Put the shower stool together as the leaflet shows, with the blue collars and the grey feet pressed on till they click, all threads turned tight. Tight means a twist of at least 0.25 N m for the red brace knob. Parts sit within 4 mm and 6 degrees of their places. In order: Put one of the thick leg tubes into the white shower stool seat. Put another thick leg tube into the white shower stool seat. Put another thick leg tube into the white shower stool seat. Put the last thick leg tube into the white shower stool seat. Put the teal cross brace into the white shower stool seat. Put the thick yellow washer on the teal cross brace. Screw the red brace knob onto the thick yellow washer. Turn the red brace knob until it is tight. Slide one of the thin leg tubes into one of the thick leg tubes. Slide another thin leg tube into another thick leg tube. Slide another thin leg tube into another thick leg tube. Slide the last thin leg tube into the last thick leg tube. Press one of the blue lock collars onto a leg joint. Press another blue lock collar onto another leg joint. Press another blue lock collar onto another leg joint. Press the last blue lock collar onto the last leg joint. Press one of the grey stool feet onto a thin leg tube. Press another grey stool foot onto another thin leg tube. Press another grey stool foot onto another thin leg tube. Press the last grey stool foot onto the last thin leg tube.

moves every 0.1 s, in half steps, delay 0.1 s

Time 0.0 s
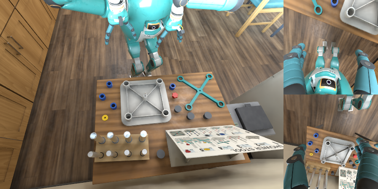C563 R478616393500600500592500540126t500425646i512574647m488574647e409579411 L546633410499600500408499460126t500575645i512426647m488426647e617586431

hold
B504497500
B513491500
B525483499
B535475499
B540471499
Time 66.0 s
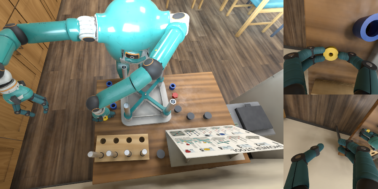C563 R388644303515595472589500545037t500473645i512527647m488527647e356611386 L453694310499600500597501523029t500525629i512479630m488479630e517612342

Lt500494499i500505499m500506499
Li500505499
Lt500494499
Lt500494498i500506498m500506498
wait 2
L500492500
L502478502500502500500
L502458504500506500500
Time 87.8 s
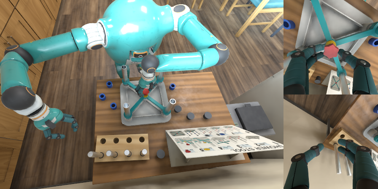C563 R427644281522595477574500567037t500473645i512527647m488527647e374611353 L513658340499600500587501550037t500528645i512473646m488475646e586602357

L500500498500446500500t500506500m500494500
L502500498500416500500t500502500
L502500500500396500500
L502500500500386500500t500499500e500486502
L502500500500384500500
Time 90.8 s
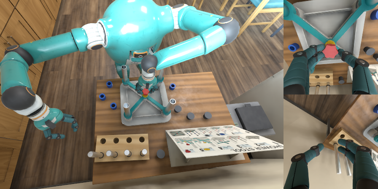C563 R427644281522595477574500567037t500473645i512527647m488527647e374611353 L513658340500600499600500496034t500527646i512476647m488476646e581578362

Lt500475489i500518493m500514494
Lt500467484i500524490m500521492
Lt500468485
Lt500468485i500524490m500521492
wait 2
L496498502500530500500
L494498502500562502500
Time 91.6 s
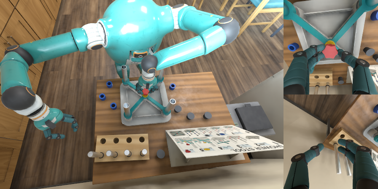C563 R427644281522595477574500567037t500473645i512527647m488527647e374611353 L513658340500600500600500497030t500525645i512477646m488478645e581578362

L496498502500590502500
L498498502500608500500
L498498504500618500500e504520494
L500498504500620500500
L500498502500620500500
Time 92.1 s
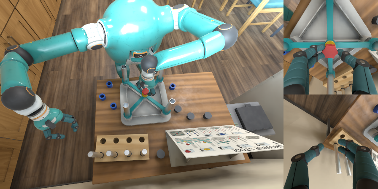C563 R427644281522595477574500567037t500473645i512527647m488527647e374611353 L513658340499600500567500426030t500525645i512477646m488478645e583583361

L502498502500620500500
L502498502500620500500
L502498502500618500500t500471488i500522492m500519494e506514498
L502498500498618500500t500469486i500525491m500521493
L502498500498618500500i500525490m500521492
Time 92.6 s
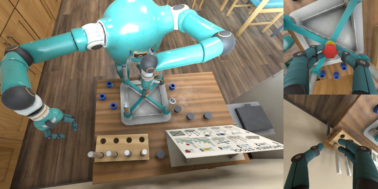C563 R427644281522595477574500567037t500473645i512527647m488527647e374611353 L512658340500600500465500406030t500525645i512477646m488478646e584589359

L502498498500618500500
L504498498500618500500
L504498496498618500500e506510500
L502498496498618500500
L500498496498618500500
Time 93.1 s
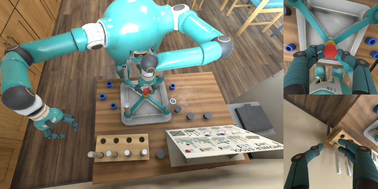C563 R427644281522595477574500567037t500473645i512527647m488527647e374611353 L513658341500600500401500487030t500525645i512477646m488478646e585594358

L500498496500618500500t500471488i500523491m500519493
L498498496500618500500t500470487i500524491m500520493
L498498498500616502500t500469486i500525490m500521492
L498498498500616502500e504508500
L498498498500618500500
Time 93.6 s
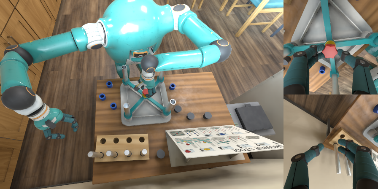C563 R427644281522595477574500567037t500473645i512527647m488527647e374610353 L513659340500600499442500582030t500525645i512477646m488478646e586598358

L496498498498618500500
L496498498500616502500
L496498500500616500500
L496498500500616500500
L496498500500604500500e496504498
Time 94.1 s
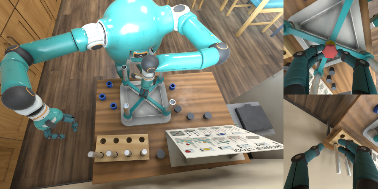C563 R427644281522595477574500567037t500473645i512527647m488527647e374611353 L513659340499600499535501594030t500525645i512477646m488478646e586602357

L496498500500584500500
L496496502500550500500
hold
hold
hold
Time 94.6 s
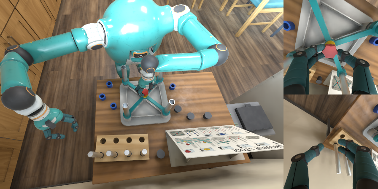C563 R427644281522595477574500567037t500473645i512527647m488527647e374611353 L513659340499600499588501547030t500525645i512477646m488478646e586603357

L498496500500496500500t500484495i500513496m500511497
L498496500502494500500t500501500i500501500m500501500
Lt500501500i500499500m500499500
L500496502500498500500t500502500i500497500m500497500
Lt500502500i500496500m500496500
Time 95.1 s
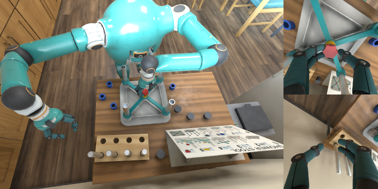C563 R427644281522595477574500567037t500473645i512527647m488527647e374611353 L513658340499600500587501549035t500528645i512476647m488476646e586603357

L500498500500494500500t500506500i500492500m500493500
L500500500500474500500t500506500m500493500
L500502500500448500500t500504500
L502502500500418500500i500498500
L502500498500394500500e500486502
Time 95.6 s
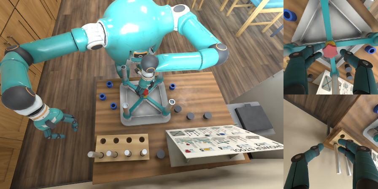C563 R427644281522595477574500567037t500473645i512527647m488527647e374611353 L513658340499600500570501571048t500533645i512468647m488468646e586602357

L502500500500384500500
L502500500500384500500
L500500500500384500500
L500500500500384500500e500484502
L502500500500384500500
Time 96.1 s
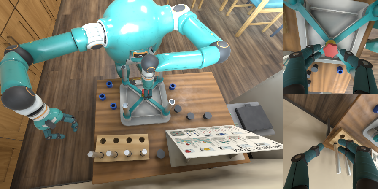C563 R427644281522595477574500567037t500473645i512527647m488527647e374611353 L513658340499600499483501598048t500533645i512468647m488468646e586599358

L502500500500382500500
L500500502500382500500
L500500502500384500500e496482502
L500500502500384500500
L500500500500384500500
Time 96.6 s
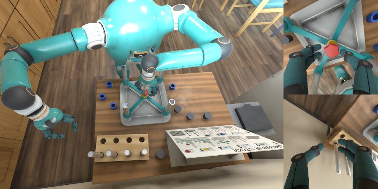C563 R427644281522595477574500567037t500473645i512527647m488527647e374611353 L513658340500600499402500520048t500533645i512468647m488468646e586595358

L500500500500384500500e500482504
L500498500500384500500
L500500502500382500500
L500500500500382500500
L500500500500384500500e494476504
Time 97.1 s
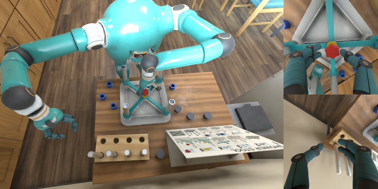C563 R427644281522595477574500567037t500473645i512527647m488527647e374611353 L513658340500600499436499423049t500533645i512468647m488468646e585591359

L498500500500384500500
L498500500500384500500
L500500500500384500500
L500500500500382500500
L500500500500382500500e490474507
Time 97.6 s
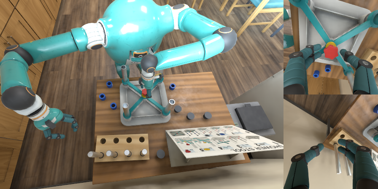C563 R427644281522595477574500567037t500473645i512527647m488527647e374611353 L513658340500600499538500407049t500533645i512468647m488468646e584586360

L498500500500384500500
L500500500500386500500t500496500i500504500m500504500
L500500500500398500500t500488500i500512500m500511500
L500500500500416500500t500488500i500512500m500512500
L500500500500452500500t500488500i500512500m500511500
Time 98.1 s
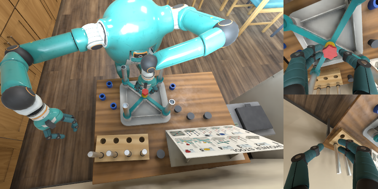C563 R427644281522595477574500567037t500473645i512527647m488527647e374611353 L513658340499600500599500483037t500527646i512474647m488473646e582580362

L502500498500482500500t500499499i500501499m500501499
L502500498t500487494i500509496m500510496
Lt500476488i500518492m500519492
Lt500471486i500524490m500524491
Lt500473487
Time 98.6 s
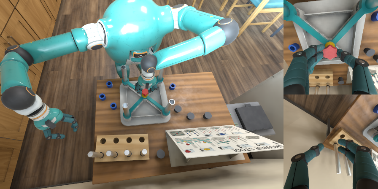C563 R427644281522595477574500567037t500473645i512527647m488527647e374611353 L513658340499600500600501498030t500522644i512477646m488475646e581579362

Lt500472487i500524491m500526491
Li500523492
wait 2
L502498496500530500500
L502498494498562500500e504508498
L502498494498590500500
L500498496500608500500
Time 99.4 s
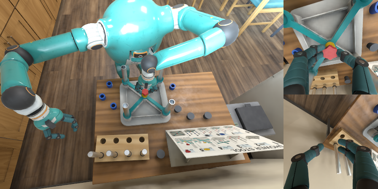C563 R427644281522595477574500567037t500473645i512527647m488527647e374611353 L513658340499600500597501476028t500522644i512478646m488475646e582580362

L500498498500618500500
L500498500500618500500
L500498500500616500500e506518496
L498498502500618500500
L500498504500618500500
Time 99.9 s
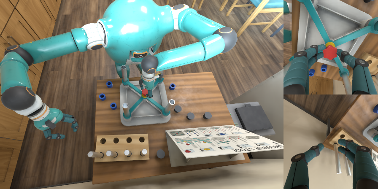C563 R427644281522595477574500567037t500473645i512527647m488527647e374611353 L513658339499600500529500404028t500522644i512479646m488476646e584586360

L500498504500618500500
L500498502500618500500e504512498
L500498502500616500500
L502498502500616500500
L502498502500618500500
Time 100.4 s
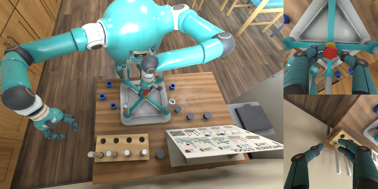C563 R427644281522595477574500567037t500473645i512527647m488527647e374611353 L513658339500600500429499430028t500523644i512479646m488476646e585591359

L502498500500618500500
L502498500500618500500
L502498500500616500500e504508500
L502498498498616500500
L500498498500618500500
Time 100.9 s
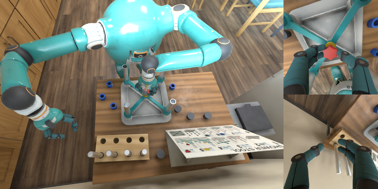C563 R427644281522595477574500567037t500473645i512527647m488527647e374611353 L513659340500600500405500530028t500523644i512479646m488476646e586596358

L500498498500618500500
L500498498500616500500
L500498498500616500500
L500498498500618500500e502504500
L498498496500618500500
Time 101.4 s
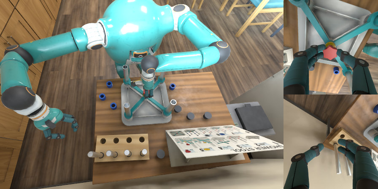C563 R427644281522595477574500567037t500473645i512527647m488527647e374611353 L513659340500600500482500598028t500523644i512479646m488476646e586600358

L498498496500618500500
L498498498500614502500
L498498500500602500500
L498498500500584500500
L496496500500550500500
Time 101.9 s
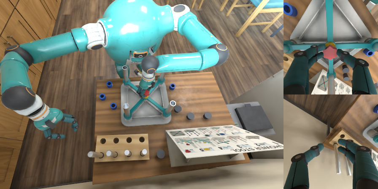C563 R427644281522595477574500567037t500473645i512527647m488527647e374611353 L513659339500600499576501566028t500523644i512479646m488476646e586603357

L498496500500518500500
hold
hold
L496496502500496500500t500485495i500510497m500513496
L496496504500494500500t500499500i500501500m500501500
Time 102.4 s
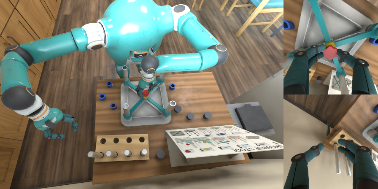C563 R427644281522595477574500567037t500473645i512527647m488527647e374611353 L513659339500600499588501547028t500523644i512479646m488476646e586603357

Lt500501500i500499500m500499500
Lt500502500i500497500m500497500
L498498502t500503500i500496500m500497500
L498500500500496500500t500507500i500491500m500493500
L500502500500474500500t500508500i500492500m500494500
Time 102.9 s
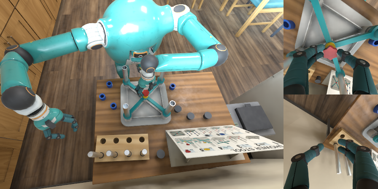C563 R427644281522595477574500567037t500473645i512527647m488527647e374611353 L513658340500600499587501549034t500526645i512476646m488473646e586603357

L500502500500446500500t500506500i500493500m500496500e502488502
L502500500500416500500
L502500500500396500500
L502500500500386500500
L500500500500384500500
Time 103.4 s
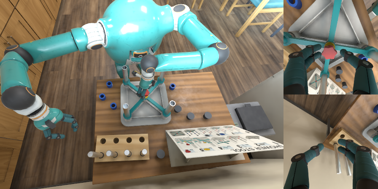C563 R427644281522595477574500567037t500473645i512527647m488527647e374611353 L513658340500600499546501589049t500533645i512468646m488468646e586601357

L500500500500382500500e500484502
L502500500500382500500
L502500500500384500500
L502500500500384500500
L500500500500384500500
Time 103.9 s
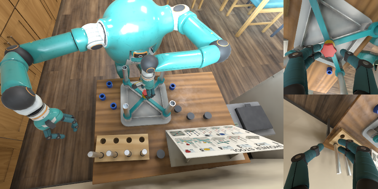C563 R427644281522595477574500567037t500473645i512527647m488527647e374611353 L513658340500600499443500582049t500533645i512468646m488467646e586598358

L500500500500384500500e500480504
L500500502500384500500
L500500502500382500500
L500500502500382500500
L500500500500384500500
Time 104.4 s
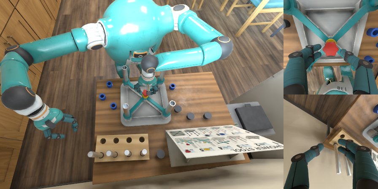C563 R427644281522595477574500567037t500473645i512527647m488527647e374611353 L513658340500600500401500488049t500533645i512468646m488467646e586594358

L500500500500384500500e496478504
L500500500500384500500
L498500500500384500500
L498500500500382500500
L500500500500382500500
